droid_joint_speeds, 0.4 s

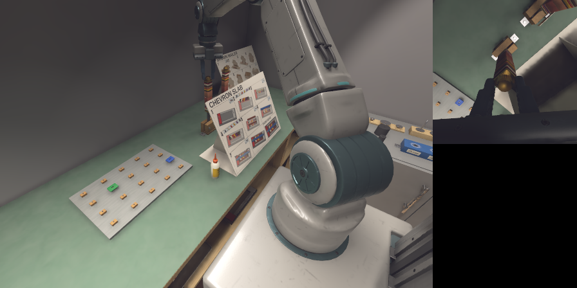R joints 37 44 10 67 -7 70 -168, 596 -335 277, 0 -1 -100, -64 -77 0, 28. Torso joints 588. Base. Camera 82 300 562, 46 -63 -62, -80 -60 1

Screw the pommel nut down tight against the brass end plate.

[0.00, -0.01, 0.00, 0.02, 0.00, -0.02, 0.00, 0.91, 0.000, 0.000, 0.000, 0.000]
